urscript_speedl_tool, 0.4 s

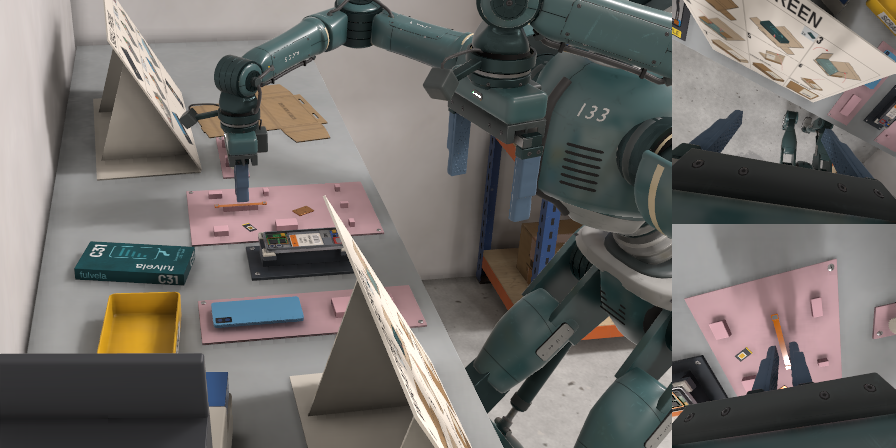R -145 751 1530, 1 100 1, -18 -1 98, 16. L 173 457 959, 0 100 0, -43 0 90, 110. Base. Camera 1570, 1 47 88, 100 -2 0

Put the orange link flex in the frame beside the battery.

speedl(in_tool([0.005, -0.002, 0.012, 0.00, 0.00, 0.00]), a=5) # right
rq_move(217) # right
speedl(in_tool([0.000, 0.000, 0.000, 0.00, 0.00, 0.00]), a=5) # left
rq_move(0) # left
set_base([0.000, 0.000, 0.000])
